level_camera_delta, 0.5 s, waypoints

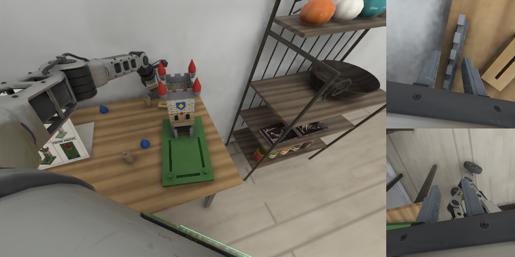R 399 287 56, 0 100 0, 27 0 -96, 33. L -172 481 619, 19 93 32, 28 25 -92, 35. Base. Head 20 53. Camera 527, 0 79 61, 100 0 0

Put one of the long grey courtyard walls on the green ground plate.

R500500500 L500516500500500500465 B500500500 E499500
